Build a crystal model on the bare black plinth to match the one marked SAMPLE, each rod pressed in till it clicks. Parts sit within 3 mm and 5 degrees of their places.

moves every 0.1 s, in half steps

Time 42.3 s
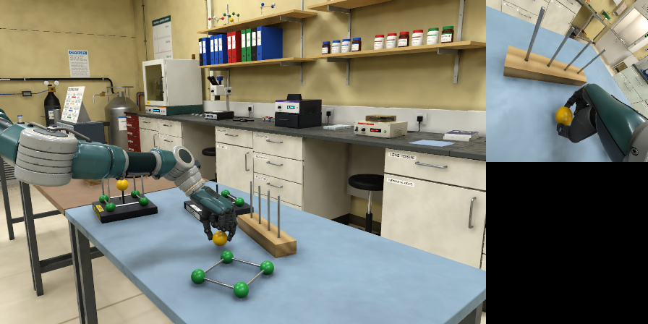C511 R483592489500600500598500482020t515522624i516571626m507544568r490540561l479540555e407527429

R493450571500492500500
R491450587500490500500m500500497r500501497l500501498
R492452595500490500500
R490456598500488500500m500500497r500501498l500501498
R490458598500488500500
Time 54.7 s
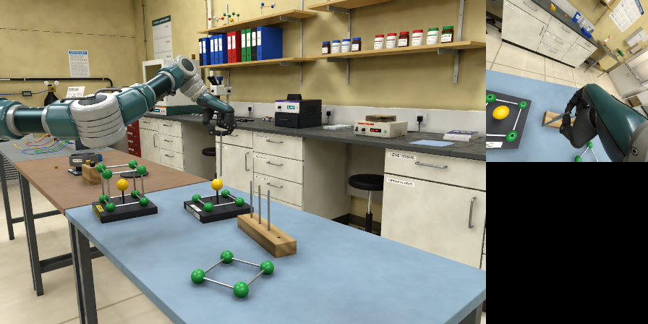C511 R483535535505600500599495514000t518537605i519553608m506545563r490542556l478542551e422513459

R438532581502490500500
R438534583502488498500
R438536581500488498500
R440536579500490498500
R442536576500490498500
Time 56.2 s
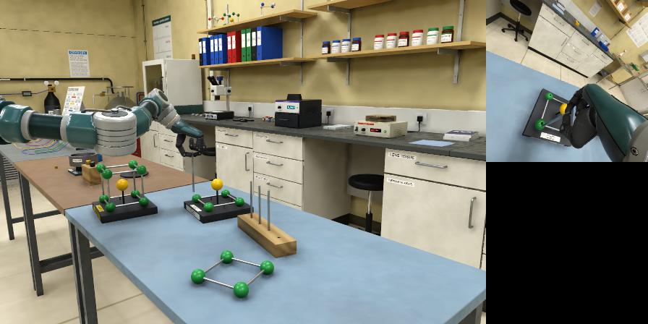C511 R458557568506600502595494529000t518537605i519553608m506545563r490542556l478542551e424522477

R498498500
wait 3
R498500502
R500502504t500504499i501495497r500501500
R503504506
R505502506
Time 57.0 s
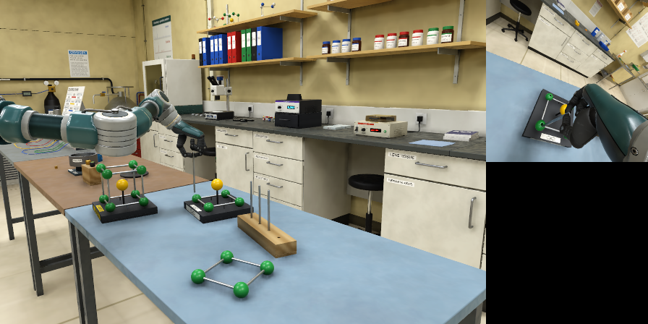C511 R459557569506600502595494529000t518537606i519553608m506545563r490543556l478542551e424523478

R502502504
R500502504
R500504504
R498504502
R496506500
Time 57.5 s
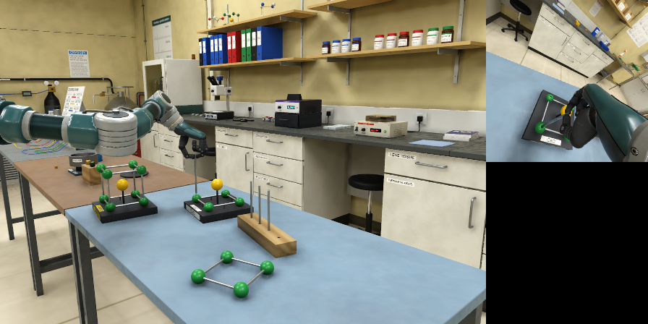C511 R460558570506600502595494529000t517537606i519553608m506545563r490543556l478542551e424523479

R496506500
R498506500
R498506500
hold
hold
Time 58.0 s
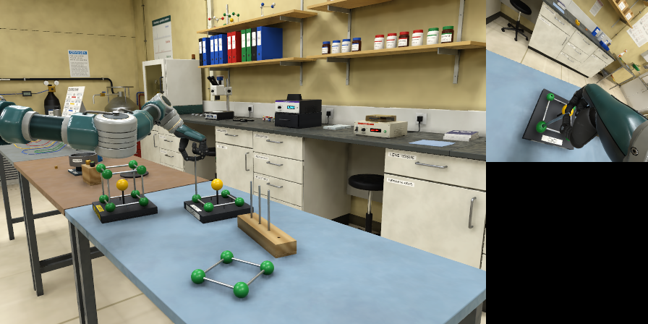C511 R460560569506600502595494529000t517537606i519553608m506545563r490543556l478542551e424524478

hold
R496510500
R496520502
R496524502
R496522502
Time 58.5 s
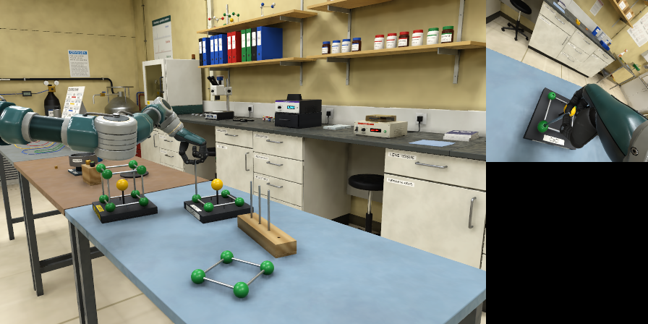C511 R460563570506600502595494529000t517537606i519553608m506545563r490543556l478542551e423525478

R496518500
R498514500
R498508500
hold
hold
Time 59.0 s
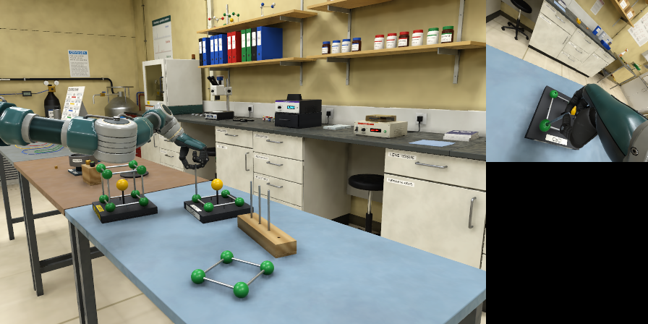C511 R460567570506600502595494529000t517537606i519553608m506545563r490543556l478542551e423527478

R496508500t501506498
R496516498t501507497i501493496
R496518498
R496516498t501507497i502492495
R496510500
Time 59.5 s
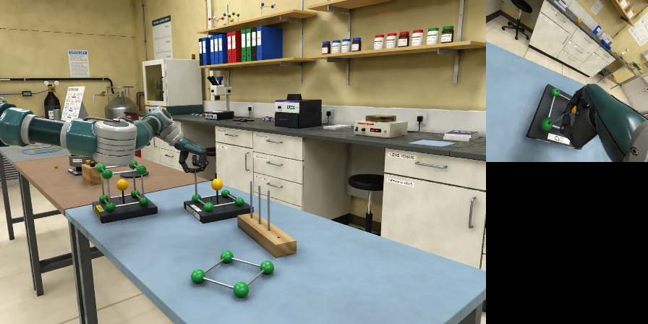C511 R460570569506600502595493529000t518537606i520553607m506545563r490543556l478542551e423528478

hold
hold
R496498500
R496492500
R498492500
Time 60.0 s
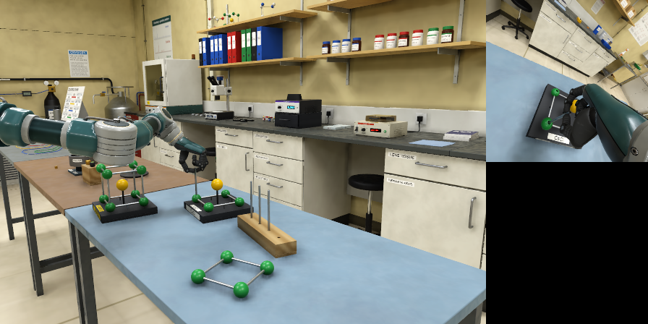C511 R460570569506600502595494529000t518537606i523552608m506545563r490543556l478542551e423528478

Rt501505498i498494496
Rt501504499i497495497
Rt501505498i498494496
Rt501505498i500495497
R496496500t500502499i501498499
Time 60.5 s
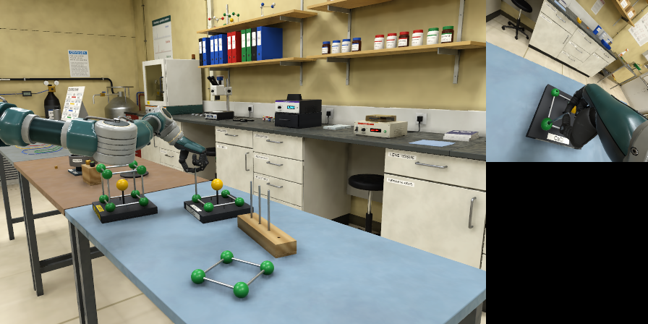C511 R460570569506600502595494529000t518536607i519553608m506545563r490543556l478542551e423528478

R496496500500498498500t500500499i502500500
Rt500499500i502501500
Rt500498499i501502499
Rt500497500i500503499
R498496500t500494500i500508500m500500502r500499501l500499501
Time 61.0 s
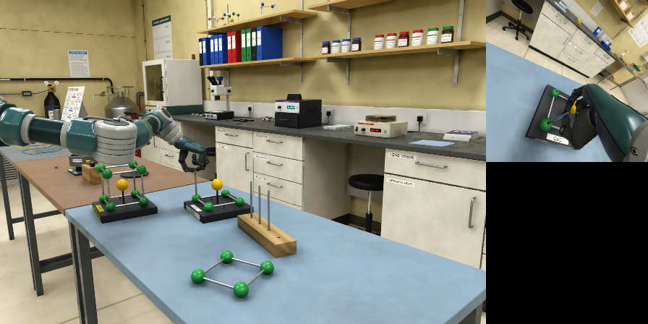C511 R460569569507600502595493530002t517534606i521556608m506545563r490543556l478542551e423528478

R498478500t500493500i499510500m500499506r500500503
R498462500500502500500t500496500i498508500r500499504l501498505
R501462494m500500506r500500505l501499504
R510468483500502502500i498501500m500500506r500498506l501499506
R528476459500504502500r500500503l500499504
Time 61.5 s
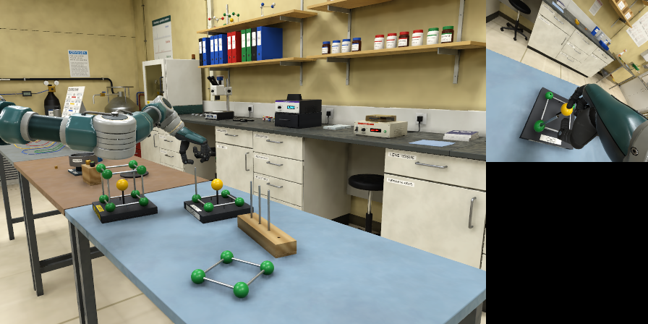C511 R461562568506600502596493529011t517529606i519565608m506544571r490542562l479540556e423524477

R544482437500506502500i499500500r500500502l500499504
R552486424500506502500r500500502l500500502
R556488422500506502500m500500501r500499503
R558490420500508500500
R558492420500508500500
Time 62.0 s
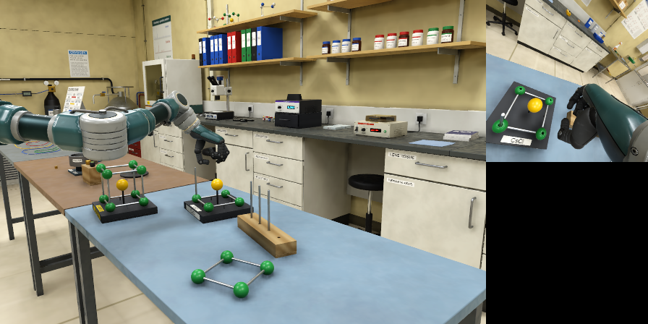C511 R478558546505600502597495522011t517529606i518565608m506544574r490541566l479539560e422522463

R558496418498508502500
R558498418498508502500
R560498417500508502500
R558498420500508502500
R558500420500506500500
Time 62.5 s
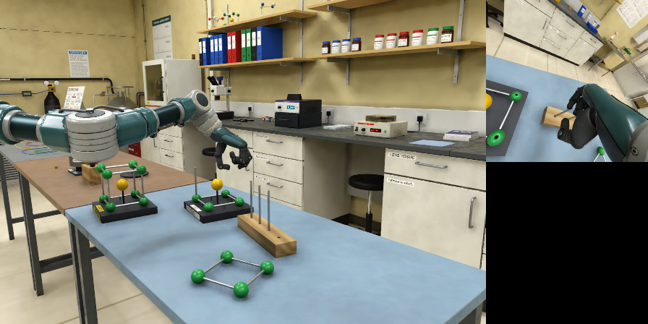C511 R494558524502600501599498515011t517529606i518565608m506544574r490541566l479539560e420520453

R558502418498506500500
R558504418498508502500
R558504420500508502500
R554508422500508500500
R551510426500508500500
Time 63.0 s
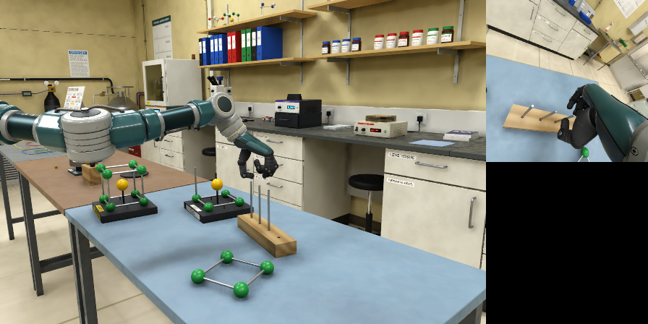C511 R511560502500600500600500509011t517529606i518565608m506544574r490541566l479539560e419520450

R538514444
R524516463498504500500
R510510481
hold
hold
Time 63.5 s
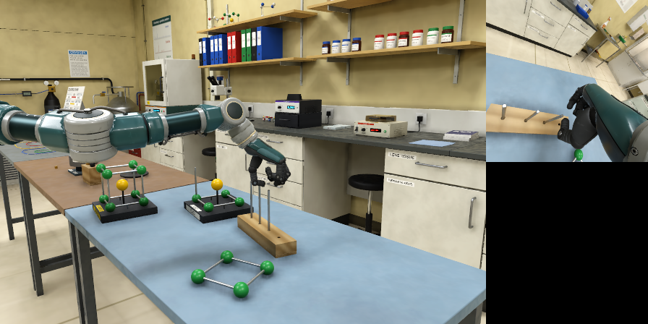C511 R517563495499600500600501506011t517529606i518565608m506544574r490541566l479539560e420520452

hold
R496512502502500498500t500503500i500497500
R498526502t500502499i500498499r500500499
R498532500t500502500i500498500r500499500
R496528500t500501499i500498499r500500499
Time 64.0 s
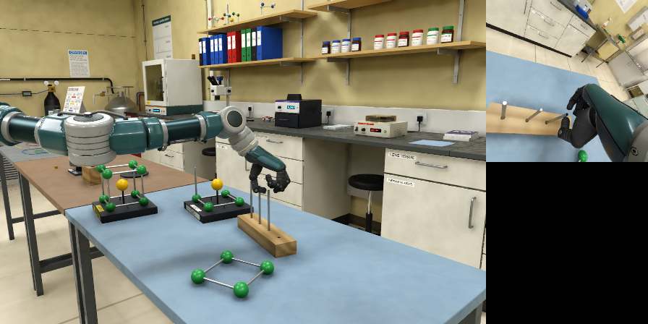C511 R517569495500600501600500506007t517531606i518563608m506544574r490540566l479539560e419522451

R494514503t501504498i501496498m500500497r500500498l500500498
Rt500499500i500499500m499500500r499500500l500499500
R496498500t500502499i500497499m500500499r500500499l500500499
Rt500499501i500502501m500500502r500500501l501500501
Rt500501501i500499501r500500501
Rt500503501i500496501
Rt500504501i500496501
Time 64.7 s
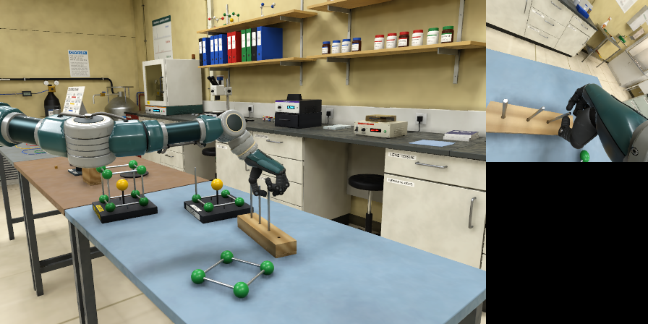C511 R517570495500600501600500506004t518533606i518560608m506543574r490540566l479539559e419523451

Rt500504500i501495500
Rt500503500i501495500
Ri501495500
Rt500498500i500499500
Rt500499498i500498498m500500499r500500499
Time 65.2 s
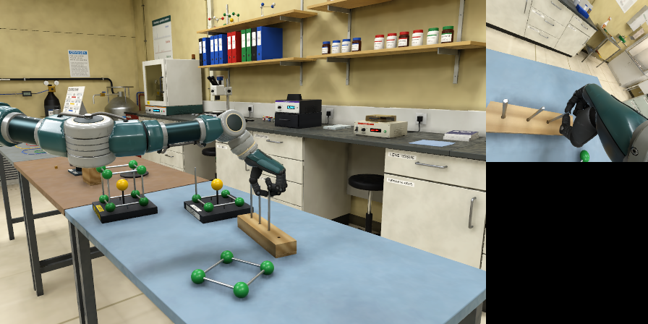C511 R517570495500600501600500506000t518536607i519555609m506544574r490540566l479539559e419523451

Rt500503497i500497497m500500497r500500497l500500498
Ri501496497
Rt501505498i501496498m500500497r500500497l501500497
Rm500500497r500500497
R496494500m500500497l501501498
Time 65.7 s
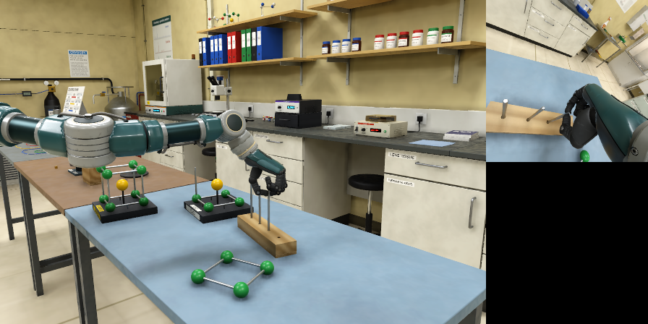C511 R517570495500600501600500506000t518536605i519554607m506544570r490540562l479539556e419523451

R496478500i500496498m500500497r500500497l500500498
R496462500m500500497l500500498
R496452500m500500497r500500497l500500498
R496444500
R496426502m500500497r500501498l500501498
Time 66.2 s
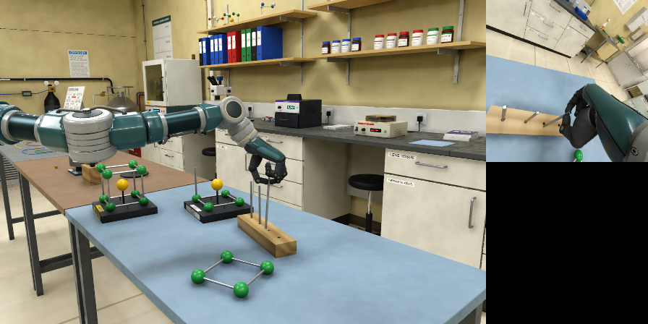C511 R517560495500600501600500506000t518537605i519553607m506544566r490540559l479540553e420519451

R496406504
R493396511500498500500
R488394519m500501499r500501499l500501499
R482404538500496500500
R476420555500496498500
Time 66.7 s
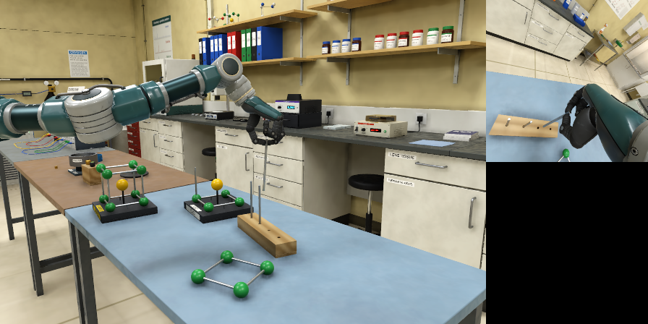C511 R515534499500600501600500508000t518537605i519553607m506545563r490541557l478541552e421509456

R468442576500494498500r499501499
R461460589500494498500
R458482599500492498500
R458498603500492498500
R458512601500492498500
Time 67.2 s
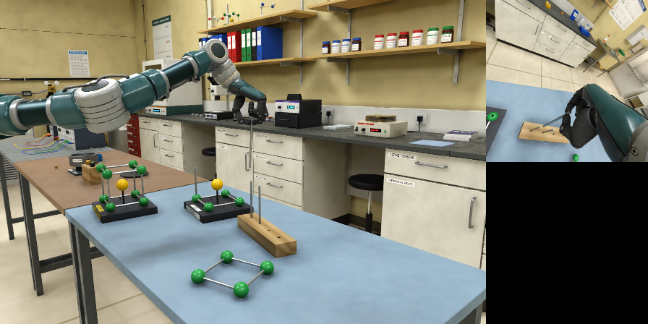C511 R507526520502600501599498513000t518537605i519553607m507545563r490542556l478542551e423506465

R458520599500492498500
R458528599502492498500e507522546
R460532599502492498500
R460538597500492498500
R459540593500492498500
